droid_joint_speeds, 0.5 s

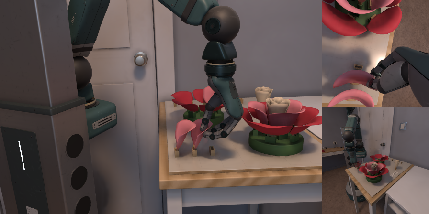R joints 98 24 100 56 -6, 9 -450 85, 2 60 -80, -2 -80 -60, 0, tips 15 39 124, 21 53 126, 5 54 125. Torso joints 477. Base. Camera -610 -664 329, 85 46 -27, 46 -88 -5

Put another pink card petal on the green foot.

[0.00, -0.02, -0.05, 0.07, 0.00, 1.00, 0.000, 0.000, 0.000, 0.000, 0.000, 0.000, 0.000, -0.003, -0.002, 0.000, 0.000, 0.000, 0.000]
